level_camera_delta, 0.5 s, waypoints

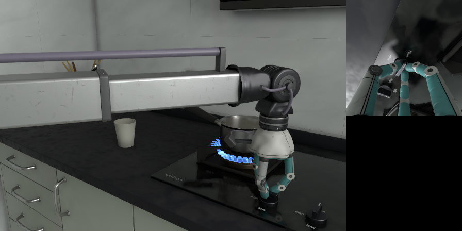R 214 362 660, 0 100 0, 61 0 79, 9, tips 0 -15 146, 9 7 144, -9 6 144. Camera 400, 0 27 96, 100 1 0

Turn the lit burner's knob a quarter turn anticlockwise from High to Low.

R496499499500439500491t500512495i495493497m506494497
